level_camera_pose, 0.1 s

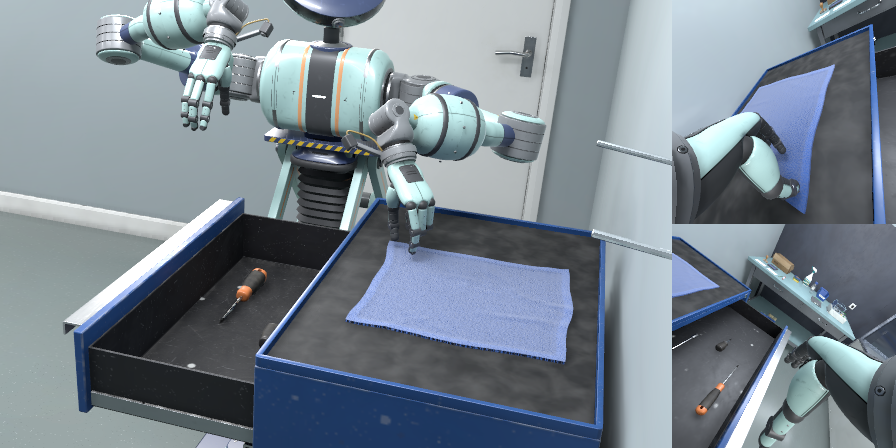R -211 437 1591, 0 100 0, -29 0 -96, 96, tips 15 -12 123, 21 106 124, 4 106 125, -13 107 122. L 155 590 1388, 1 100 0, -46 1 89, 28, tips 15 -17 125, 15 -76 126, 6 -44 74, -10 -40 66. Camera 779, 2 38 93, 100 -6 0
R447609648500600500471500404096t500500500i500500500m500500500r500500500 L539647597501600500454501589028t500500500i500500500m500500500r500500500

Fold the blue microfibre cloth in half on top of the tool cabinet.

L539648597501600500454501589028
